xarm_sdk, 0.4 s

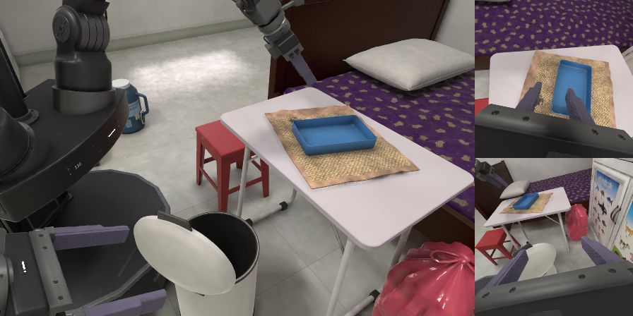R 469 -329 706, 56 67 -50, 77 -64 0, 110. L 639 303 721, 55 26 -80, 42 -91 0, 50. Camera 656 -536 1082, -18 76 -62, 97 24 1
right.set_servo_cartesian([469.0, -328.5, 706.0, -179.9, -60.3, 50.1])
right.set_gripper_position(850)
left.set_servo_cartesian([638.7, 302.6, 721.3, 179.9, -37.3, 25.0])
left.set_gripper_position(389)

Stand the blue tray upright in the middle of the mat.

right.set_servo_cartesian([469.0, -328.4, 706.0, -180.0, -60.2, 50.1])
left.set_servo_cartesian([582.5, 294.0, 769.0, 179.8, -37.9, 25.5])
